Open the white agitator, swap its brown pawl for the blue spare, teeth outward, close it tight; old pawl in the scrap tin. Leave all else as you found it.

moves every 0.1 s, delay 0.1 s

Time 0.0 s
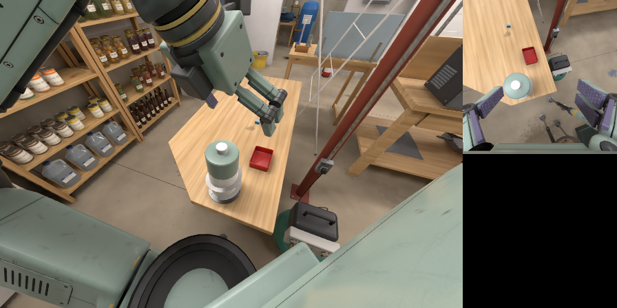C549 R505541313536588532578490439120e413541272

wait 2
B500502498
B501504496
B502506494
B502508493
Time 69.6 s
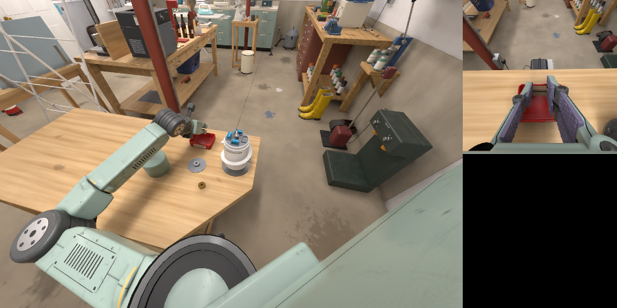C549 R464616394518566573597500476025e407594274

hold
hold
hold
R503507500499500500500
R505515500
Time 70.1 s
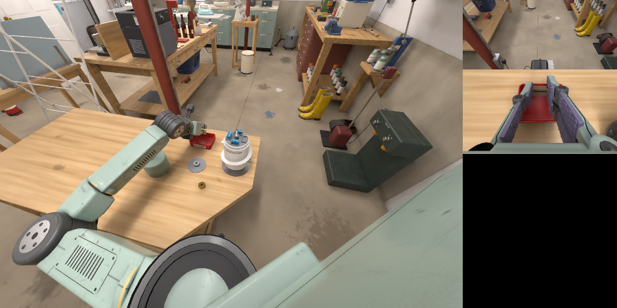C549 R464617393518566573597500476025e407594273

R504521500
R502523499
R501521499
R500516500
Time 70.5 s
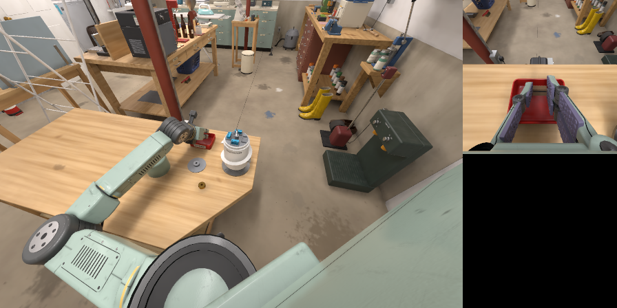C549 R466625393518567572597500476025e408599273

R500509500
hold
hold
hold
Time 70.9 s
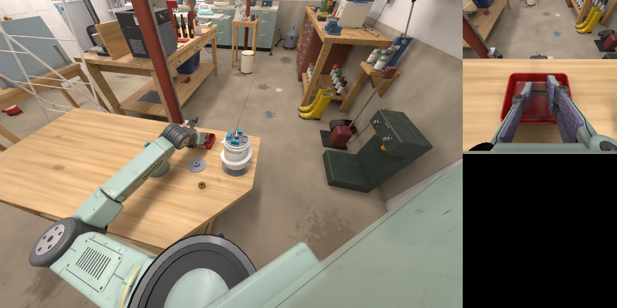C549 R466629393518567572597500476025e408602272

R500500500500499500510
R500500500500499500509
hold
hold
R500494500
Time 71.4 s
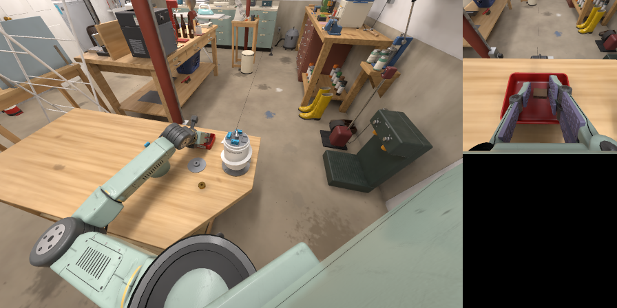C549 R466629393517567572597500477034e409602273

R500484500
R497474500499502502506
R491466499497505506500
R480471498495512513500
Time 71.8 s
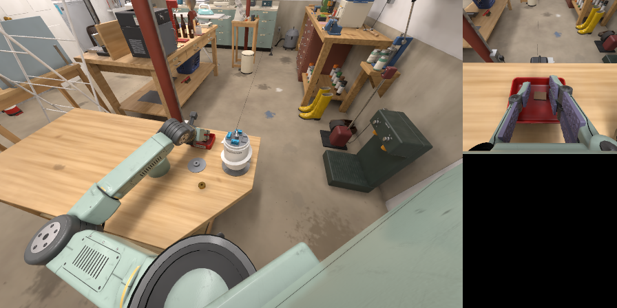C549 R465623393517567572597501476035e408597274

R468488496492519520500
R460501495490524523500
R458506495489527523500
R458506495489529522500
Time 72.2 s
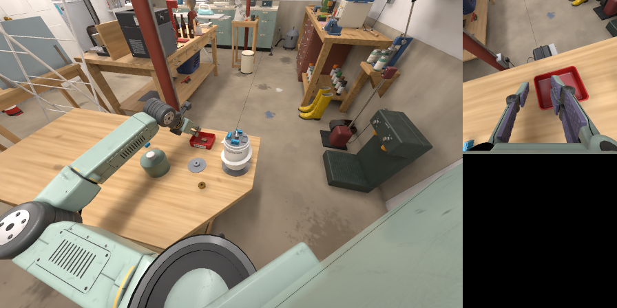C549 R453616392515579559585521451040e406581274

R459505495488529521500
R458505495488530519500
R459504495488531517500
R458505494487533516500
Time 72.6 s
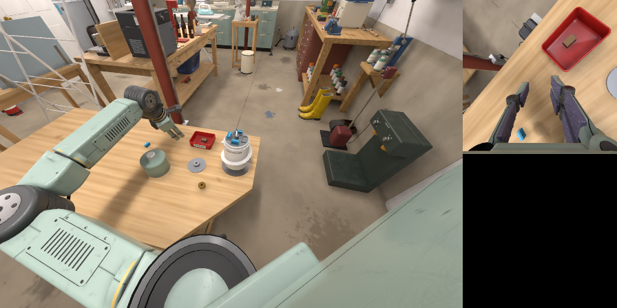C549 R435618389510592539547530417040e407572278

R459505494486533514500
R459504495486533511500
R460504495486533509500
R466504496488528507500
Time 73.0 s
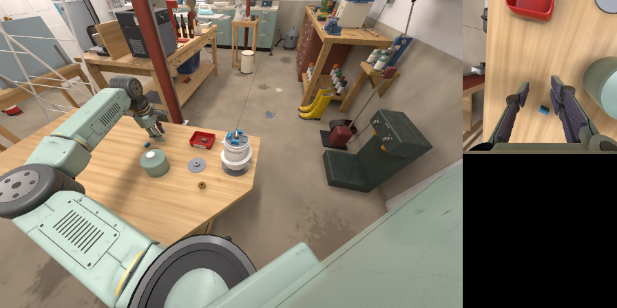C549 R416620387505599515495515401040e411568287

R474503497490521505500
R484502498494513503500
hold
hold
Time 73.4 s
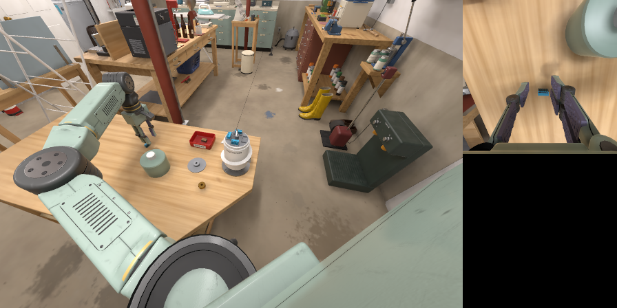C549 R405621385501600500463500407040e416567296

R500500501500500501500
hold
hold
hold
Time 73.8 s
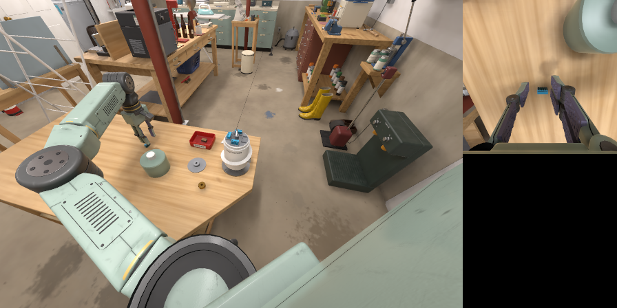C549 R404621385500600499462499407040e416567296

R492505501
R484510501
R485516501501501500500
R490519501
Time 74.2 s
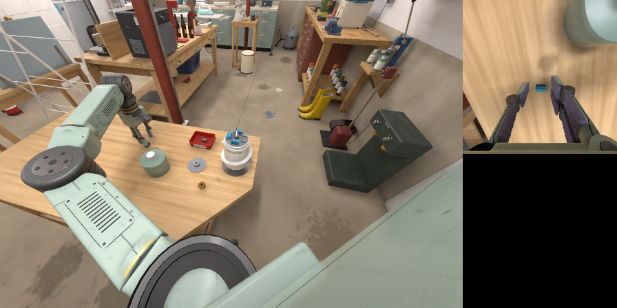C549 R400624386500600500462500407040e417568297

R495519501
R498516500
R500509500
hold
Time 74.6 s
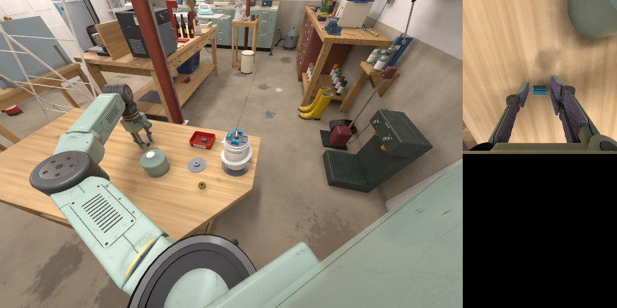C549 R398632386500600500461500408040e416572297

R500500500
hold
R500500500500500500481
R500500500
hold
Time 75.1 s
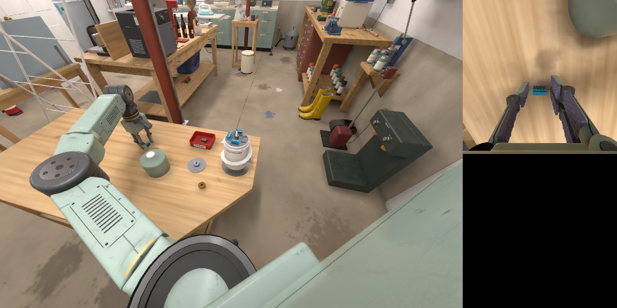C549 R398632386500600500461500408038e416572297

hold
hold
hold
hold
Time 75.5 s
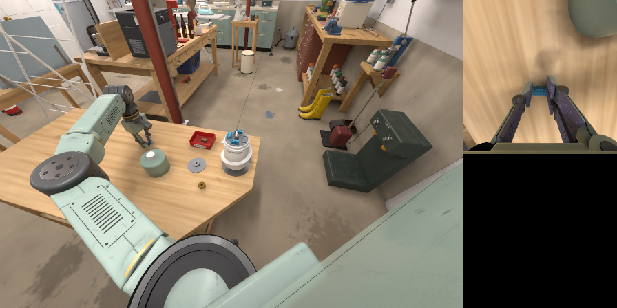C549 R398632386500600500461500408025e416572297

hold
R500490500
R503479499
R516470496500499500500
R531468492
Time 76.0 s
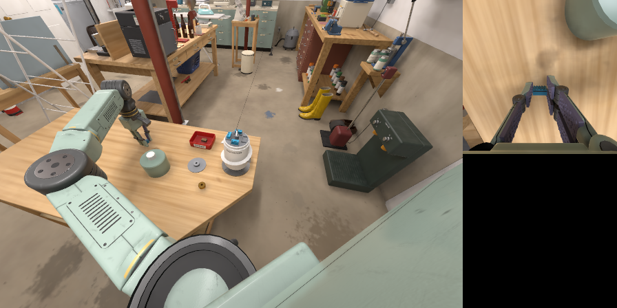C549 R400626386500600501462501408025e416570297

R543468489500498500500
R550469486e495486487
R552471485499498499500
R554472486499498499500
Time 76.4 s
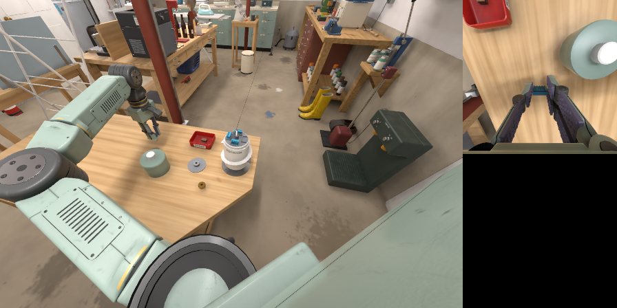C549 R419612381499600501464501407025e414562291

R554472486499498499500
R554473485499498499500
R554473485499498499500
R555472486500498499500
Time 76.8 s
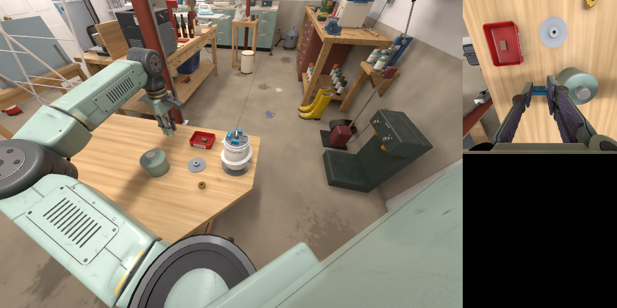C549 R442600374499600501467500406025e415555289

R555473486500497500500
R554474486
R555473486499498499500
R554473486499498499500
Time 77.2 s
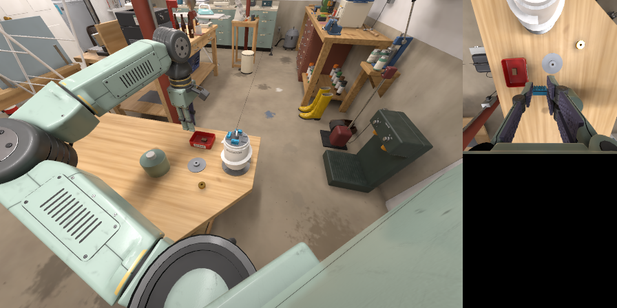C549 R465588368499600501470500405025e419547291

R554476485499498499500
R556479485500498499500
R558485485500498499500
R558492485500498499500e522498525
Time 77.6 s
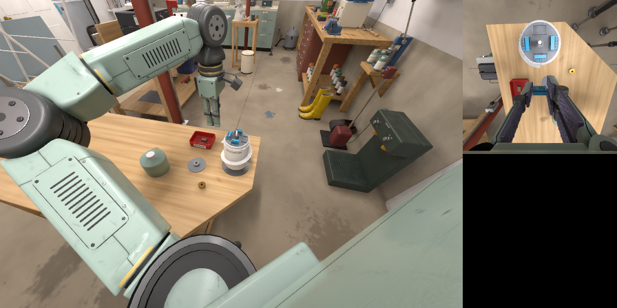C549 R489578362499600501473500404025e427539297

R557502485500498500500e522504528
R551511487500498500500e522501523
R533520491
R514525496
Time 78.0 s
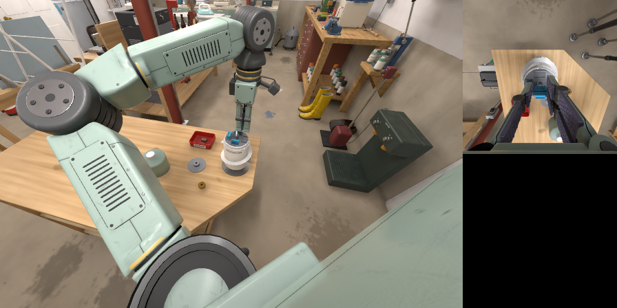C549 R512580355499600501476500403025e437537308

R503524500
R500517501
R500509500
R500503500
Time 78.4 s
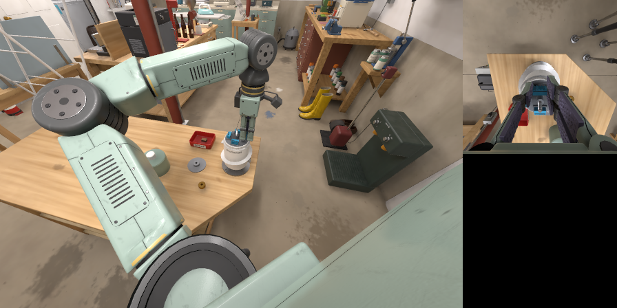C549 R514589355500600500476500403025e437541310

hold
hold
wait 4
R499500500499500499500
R499501500
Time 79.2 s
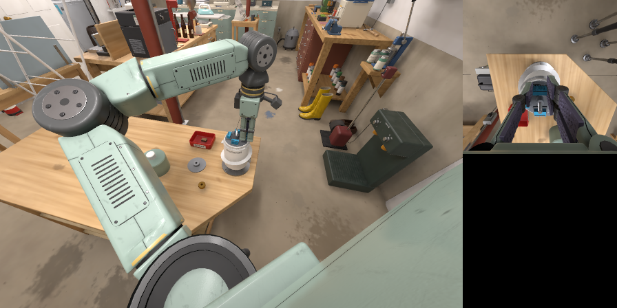C549 R514590355500600500476500403025e437541310

R499502500
R500503500
hold
R500503500
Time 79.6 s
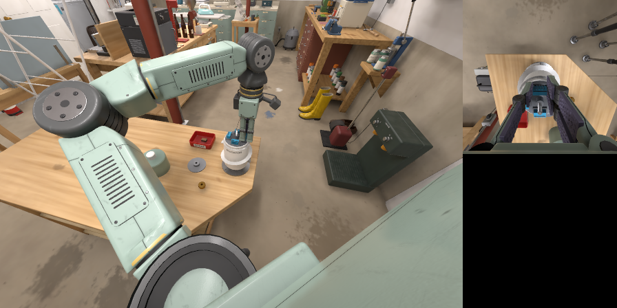C549 R514590355500600500476500403025e437542310

R500504500
R499504500
hold
hold
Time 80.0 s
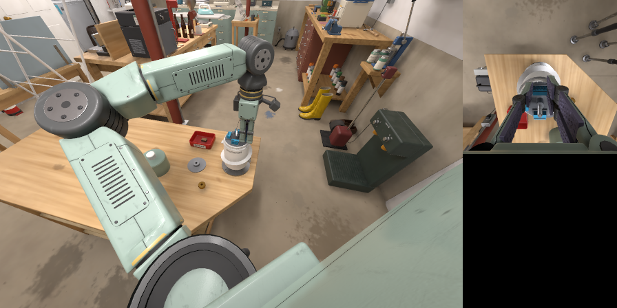C549 R514592355501600500476500403025e436542310

hold
R500500500500500500510
R500500500500500500508
hold
hold
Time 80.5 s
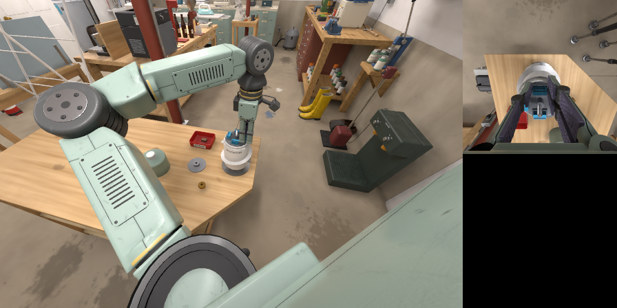C549 R514592355501600500476500403032e436542310

R500495500
R500485500
R493475500500504500511
R480467500500510500500
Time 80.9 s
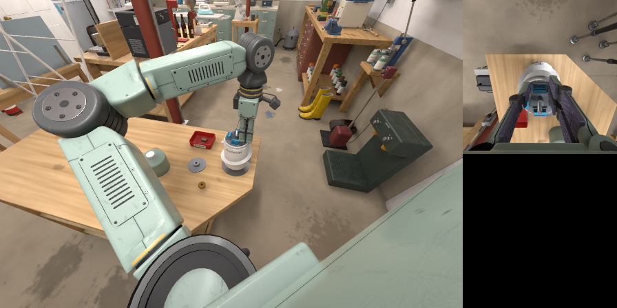C549 R514589355501600500476500403034e437541310

R463473501500516500500
R449487502500523500500
R442502502500527500500
R441513502500528500500e470515471
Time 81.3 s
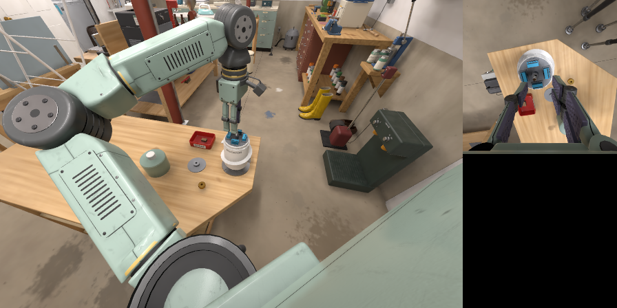C549 R499578356501600500454500411044e429543303

R449527502500528501500e474515472
R460541501500528501500e478516475
R468553501500529501500e481522480
R473555501500528501500e483530486
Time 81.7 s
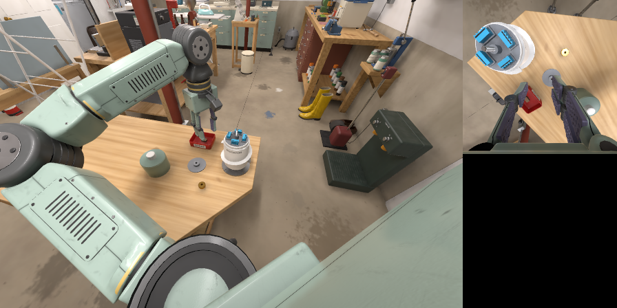C549 R477590356501600500421501438044e418551292

R475554500500527500500
R477551500500525500500
R482543500500521500500
R488530500501515500500
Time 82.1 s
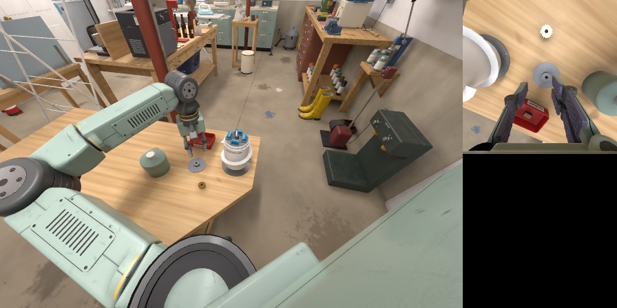C549 R466614356501600499403500475044e411565286

R492518500501509501500
R496507500500504501500
hold
R501499500
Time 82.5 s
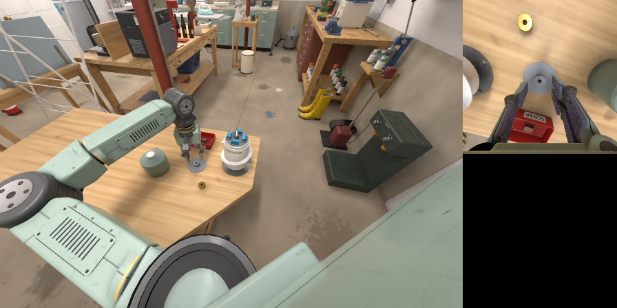C549 R462623356500600500400500490044e409571283

hold
hold
hold
R500506501
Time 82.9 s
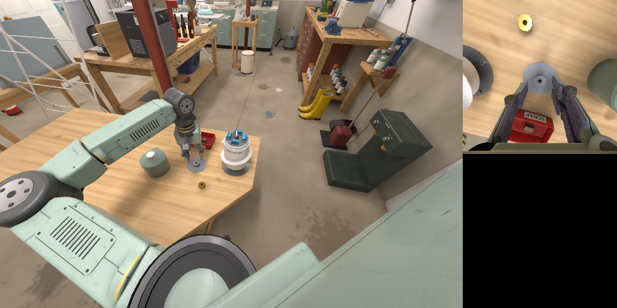C549 R462622356500600499400500490044e409571284

R501512501
R501516500
R501518500501500500500
R500516501
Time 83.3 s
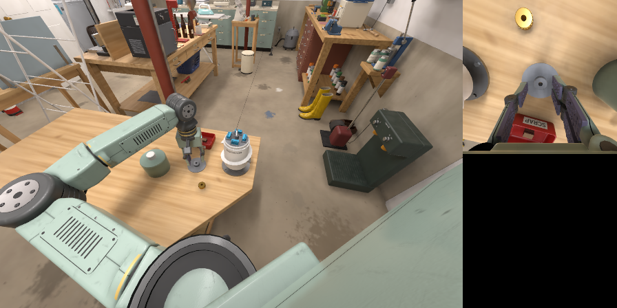C549 R462628357500600500400500490044e409573284

R500512500
R500507500
hold
hold
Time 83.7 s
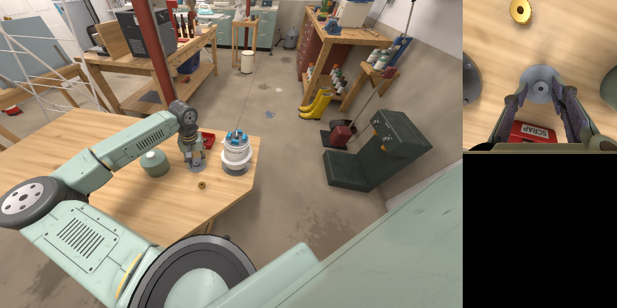C549 R462632357500600500400500490045e409575284

hold
R500499500500500500477
hold
R500500500
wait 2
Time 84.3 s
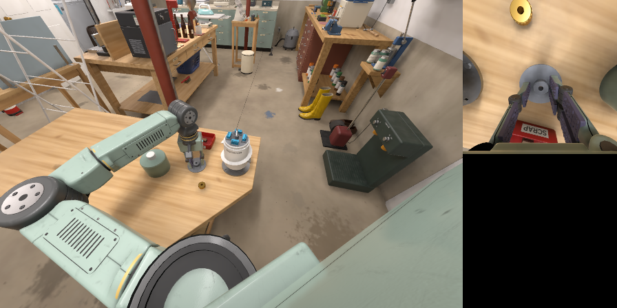C549 R462632357500600500400500490031e409575284

hold
hold
hold
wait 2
R500490500
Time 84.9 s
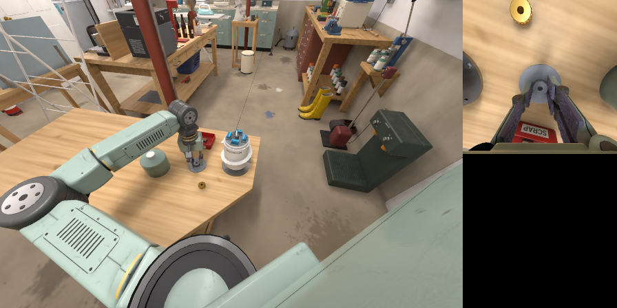C549 R462632357500600500400500490026e409575284

R501479500500498500500
R505464500500492500500
R510453500499484500500
R516446500499477500500
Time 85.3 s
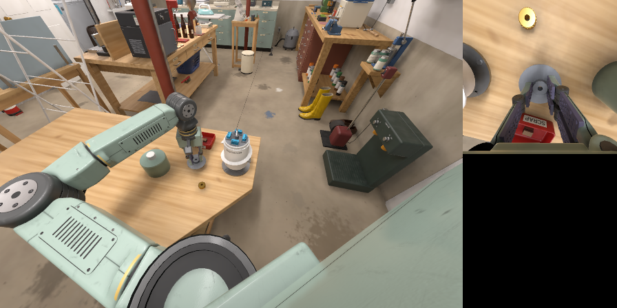C549 R463623357500600501401500485026e410571284

R519443500500473500500
R520443500500471500500
R521444500500471499500
R526447501500471499500
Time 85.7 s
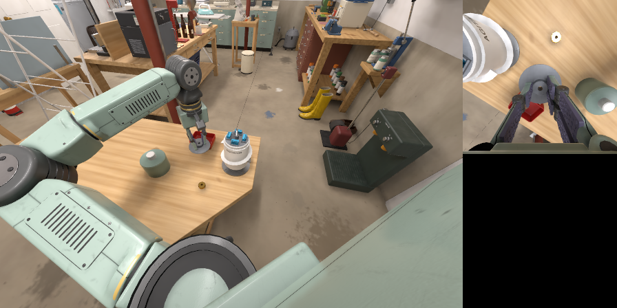C549 R471599357500600500414500448026e414555288

R532452501500470500500
R543464501500471500500
R552477501500471499500e529477523
R554489501500473499500e528489527
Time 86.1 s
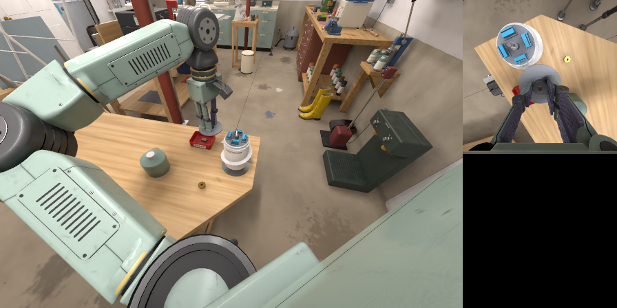C549 R485578357500600500445500416026e424539294

R547499501500477499500e524499527
R528510500500486500500e511511521
R509516500e500515511
R501513500500499499500
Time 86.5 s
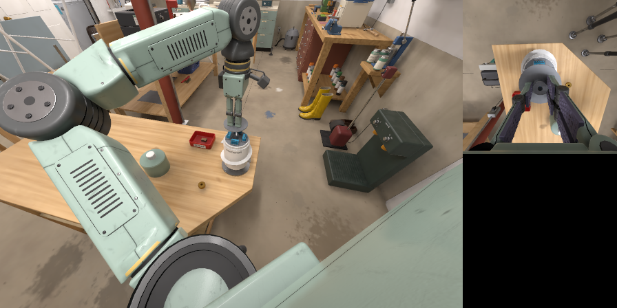C549 R504577357500600500475500403026e434537305

hold
hold
hold
hold
R499502500
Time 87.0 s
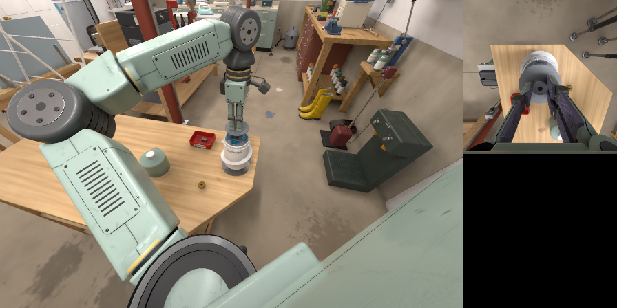C549 R505580357500600500476500403026e433540306

R499504501
R500505501
R500505500
R500505500
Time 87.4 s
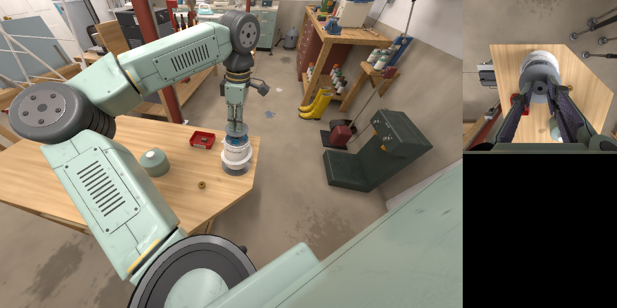C549 R505581357500600500476500403026e433540306

R500506500
R500507501
R499506500
R499505500
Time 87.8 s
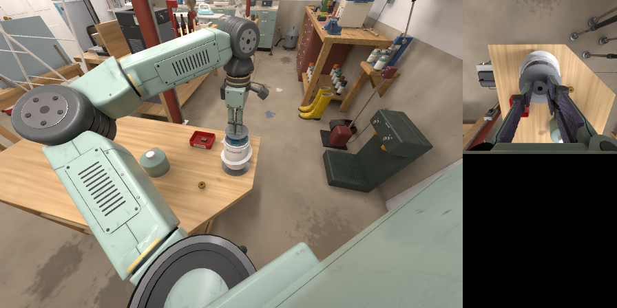C549 R505584357501600500476500403026e432542306

R499505500
R499506500
R499507500
R499506501
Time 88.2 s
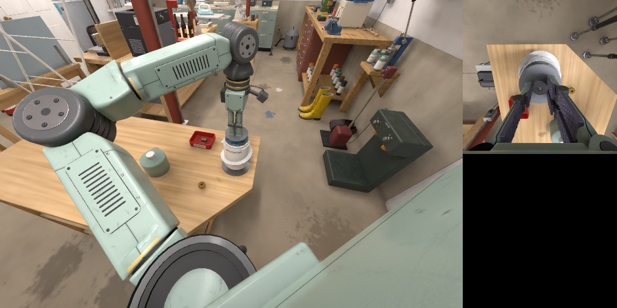C549 R505586357501600500476501403026e432542306

R499505501
R499503500
R500500500
hold
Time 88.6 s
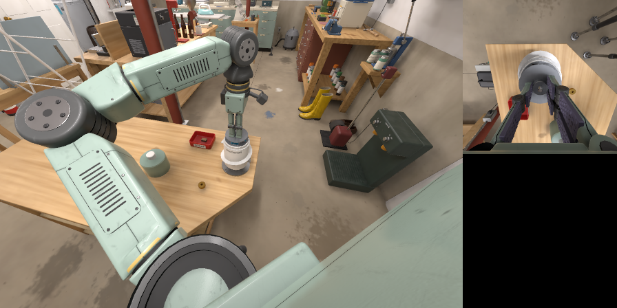C549 R505588357500600500476500403026e432543306

hold
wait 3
R499500500500500500514
hold
hold
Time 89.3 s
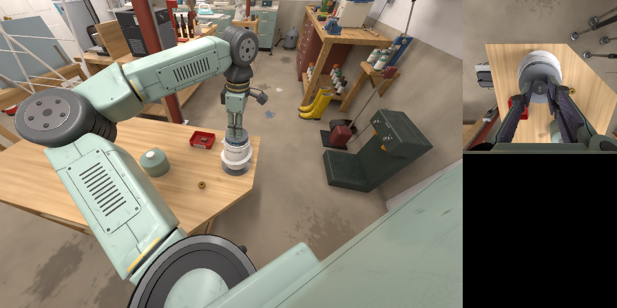C549 R505588357500600500476500403030e432543306

hold
hold
R500493500
R500483500500499500504
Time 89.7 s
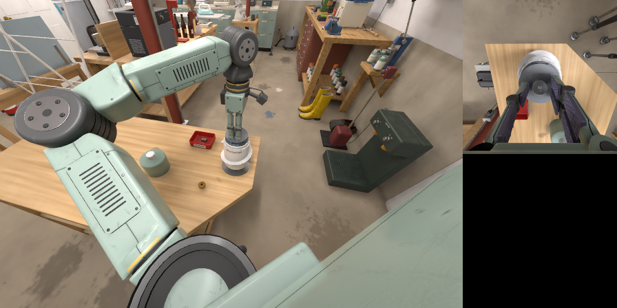C549 R505587357500600500476500403040e432543306

R493477494500493500500
R484477486500484500500
R472487477500474500500
R463500469499465500500
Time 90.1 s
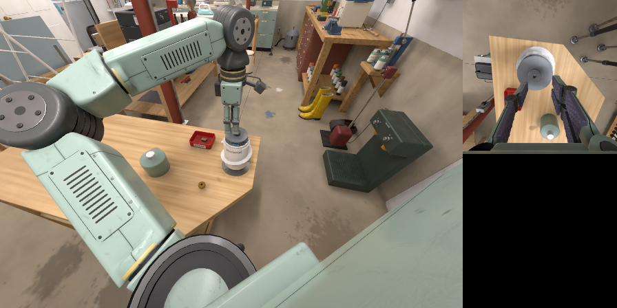C549 R500578353500600501492501400044e431539302

R462516468499460500500e469509459
R466528471499459500500e471516463
R471540476499459500500
R478545482499460500500e481518474
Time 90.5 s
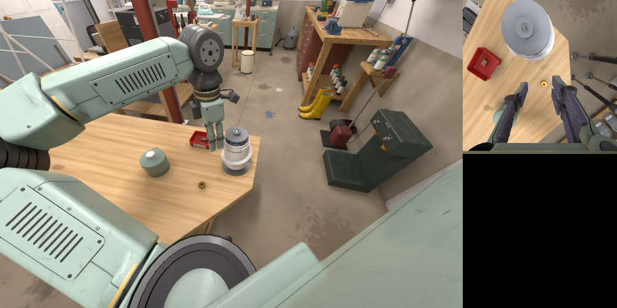C549 R484587340501600500549500413044e418540283

R482550484499459500500e483523480
R483551486500459500500e487516479
R483549485500460501500
R483545486500463500500
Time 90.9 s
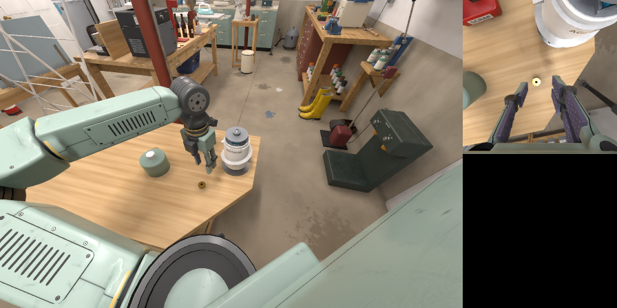C549 R476608333500600500590500457044e411547273

R487536489500471500500
R492523493500481500500
R496512496500490500500
R498504499500496500500
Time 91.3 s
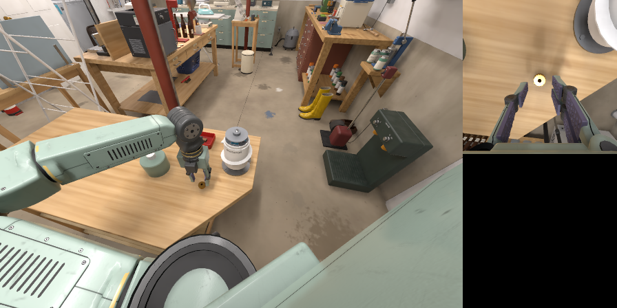C549 R471622329500600500600500495044e408549266

R499500500
hold
hold
R500506500
R501512500
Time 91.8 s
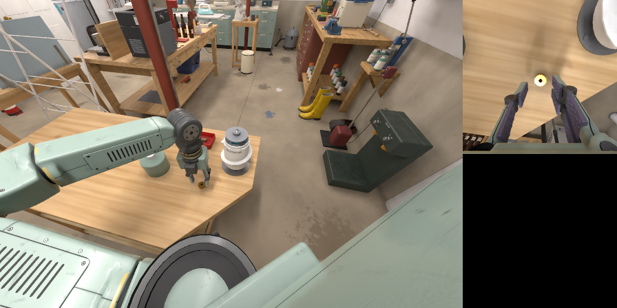C549 R471623329500600500600500497044e408549265

R501517501
R500518501
R500516500
R500512500
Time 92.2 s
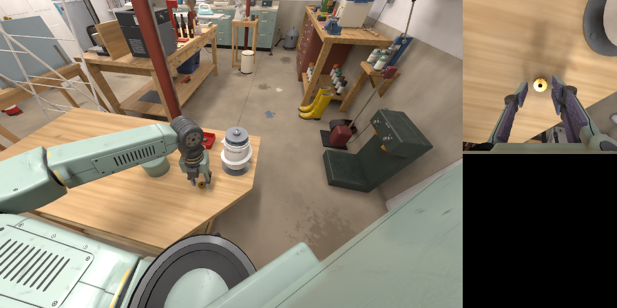C549 R471630329500600500600500497044e408553267

R500506500
hold
hold
R500499500500500500478
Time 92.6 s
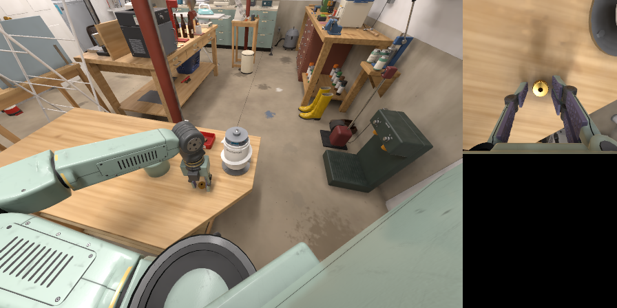C549 R471633329500600500600500496044e407554268

hold
R500500500
hold
hold
